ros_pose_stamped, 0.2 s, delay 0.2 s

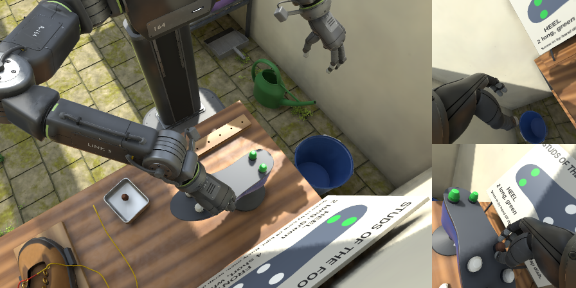R 591 -164 194, -2 -1 -100, 86 52 -2, 16, tips 12 25 104, 21 56 105, 4 52 103, -9 36 47, -18 35 43. L 450 206 286, 0 0 -100, -95 -32 0, 53, tips 13 -7 104, 20 -72 106, 5 -72 105, -8 -34 55, -18 -33 50. Base. Camera 762 -246 864, -39 20 -90, 52 86 -4
right_pose: {position: {x: 0.5908, y: -0.1639, z: 0.1943}, orientation: {x: -0.492, y: -0.871, z: 0.009, w: 0.007}}
right_gripper: {position: 0.0164}
right_thumb: {thumb_x: 0.0116, thumb_y: 0.0247, thumb_z: 0.1042}
right_index: {index_x: 0.0209, index_y: 0.0556, index_z: 0.1051}
right_middle: {middle_x: 0.0043, middle_y: 0.0517, middle_z: 0.1031}
right_ring: {ring_x: -0.0085, ring_y: 0.0359, ring_z: 0.0471}
right_little: {little_x: -0.0184, little_y: 0.0351, little_z: 0.0429}
left_pose: {position: {x: 0.4498, y: 0.2060, z: 0.2859}, orientation: {x: 0.813, y: -0.582, z: 0.002, w: 0.001}}
left_gripper: {position: 0.0528}
left_thumb: {thumb_x: 0.0129, thumb_y: -0.0067, thumb_z: 0.1043}
left_index: {index_x: 0.0202, index_y: -0.0721, index_z: 0.1056}
left_middle: {middle_x: 0.0055, middle_y: -0.0720, middle_z: 0.1052}
left_ring: {ring_x: -0.0084, ring_y: -0.0339, ring_z: 0.0554}
left_little: {little_x: -0.0183, little_y: -0.0327, little_z: 0.0497}
base: {forward: 0.0000, left: 0.0000, turn_left: 0.000}

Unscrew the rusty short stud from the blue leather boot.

right_pose: {position: {x: 0.5920, y: -0.1630, z: 0.1959}, orientation: {x: -0.849, y: -0.528, z: 0.002, w: 0.000}}
right_gripper: {position: 0.0174}
right_thumb: {thumb_x: 0.0126, thumb_y: 0.0237, thumb_z: 0.1042}
right_index: {index_x: 0.0209, index_y: 0.0554, index_z: 0.1049}
right_middle: {middle_x: 0.0043, middle_y: 0.0520, middle_z: 0.1035}
right_ring: {ring_x: -0.0086, ring_y: 0.0353, ring_z: 0.0475}
right_little: {little_x: -0.0181, little_y: 0.0343, little_z: 0.0430}
left_pose: {position: {x: 0.4495, y: 0.2058, z: 0.2860}, orientation: {x: 0.813, y: -0.582, z: 0.002, w: 0.001}}
left_gripper: {position: 0.0527}
left_thumb: {thumb_x: 0.0129, thumb_y: -0.0065, thumb_z: 0.1043}
left_index: {index_x: 0.0202, index_y: -0.0722, index_z: 0.1057}
left_middle: {middle_x: 0.0054, middle_y: -0.0718, middle_z: 0.1051}
left_ring: {ring_x: -0.0085, ring_y: -0.0346, ring_z: 0.0552}
left_little: {little_x: -0.0178, little_y: -0.0323, little_z: 0.0495}
base: {forward: 0.0001, left: 0.0001, turn_left: 0.000}
